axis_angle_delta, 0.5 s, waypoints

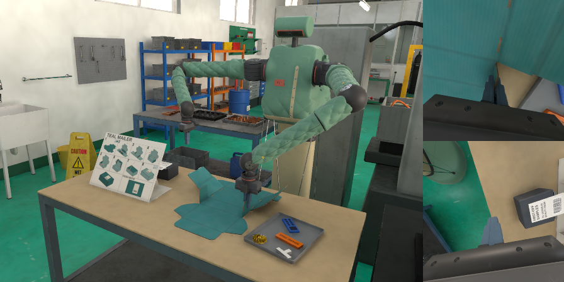R 500 -482 181, 0 0 -100, 100 -4 0, 0. L 794 57 48, 0 0 -100, 4 100 0, 2. Base. Camera 2020 574 745, -83 -48 -29, -51 86 2

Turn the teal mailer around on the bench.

right position: 2.1 7.5 -1.2; rotation: 0.21 -0.98 0.04 0.1
left position: -0.2 0.3 0.7; rotation: -0.40 -0.91 -0.06 0.1; gripper: 3.0
base: 0.0 0.0 0.0
